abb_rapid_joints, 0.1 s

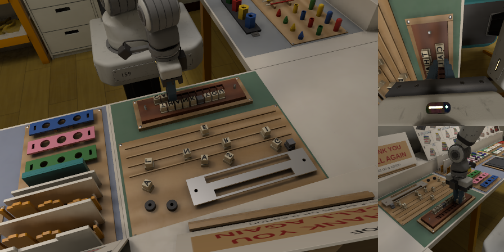R joints -11 10 143 0 27 101, 365 62 838, 0 0 -100, -100 0 0, 15. Torso joints 415. Camera 922 -12 1349, -64 13 -75, 27 96 -6
MoveAbsJ [-11.3,10.1,142.6,0.2,27.2,101.1], vmax, fine, tool0;
g_MoveTo 15.2;
Set_torso [415.0];

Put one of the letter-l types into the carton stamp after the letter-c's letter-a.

MoveAbsJ [-11.3,10.2,142.6,0.2,27.1,101.2], vmax, fine, tool0;
g_MoveTo 24.2;
